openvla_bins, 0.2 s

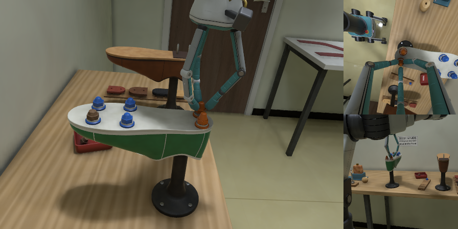R 57 -24 501, -9 85 52, -96 -21 17, 17, tips 0 -14 200, 13 8 199, -14 8 199. Camera 477, 9 -85 -51

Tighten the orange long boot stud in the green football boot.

128 128 128 130 107 115 14 128 131 128 126 127 128 130 127 128
